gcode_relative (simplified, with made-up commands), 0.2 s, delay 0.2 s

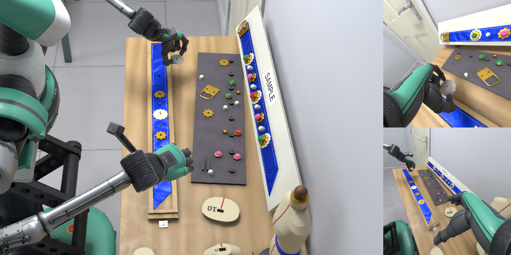R 391 -242 278, -21 37 -91, 80 60 6, 96, tips 15 -12 123, 21 106 124, 4 106 125, -13 107 122, -28 104 102. L 457 382 83, 15 -12 -98, -64 -77 -1, 24, tips 16 -20 107, 16 -73 108, 6 -45 64, -10 -43 57, -22 -41 52. Base. Camera 394 -1116 1305, 6 70 -71, 100 -6 2

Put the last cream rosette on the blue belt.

T2 G91 G1 X-13.6 Y-0.1 Z-6.7 A0.0 B0.1 C-1.1 S9.2
